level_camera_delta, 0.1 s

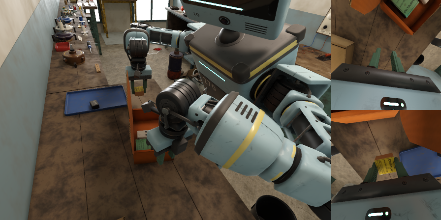R -96 475 710, -1 100 0, -96 -1 -29, 45. L 32 411 289, -5 100 6, 82 1 57, 30. Base. Camera 574, 5 64 77, 100 -7 0

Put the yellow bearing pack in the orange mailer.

R549495469501506499497 L500500500 B500500500
